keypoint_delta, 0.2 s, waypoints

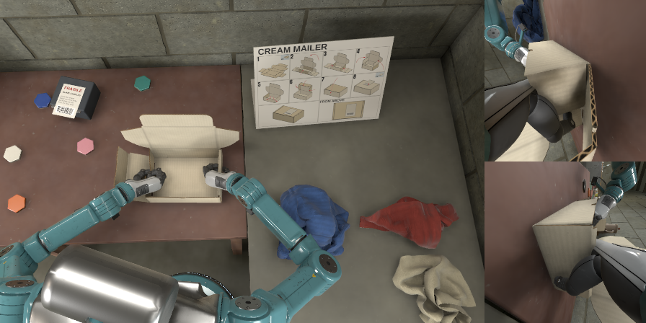R -76 1357 435, 3 74 67, -100 1 3, 9, tips 17 34 123, 21 58 122, 5 58 122. L -288 1350 434, 0 57 82, -100 0 -1, 0, tips 19 -37 107, 19 -51 108, 7 -46 61. Base. Camera 1384, 0 95 32, 100 0 0

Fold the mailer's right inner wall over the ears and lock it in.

R507500497482496506500495504t502525489i499488496m500495499 L499505502495501499504501499t505482489i504516487m500500501 B500500500
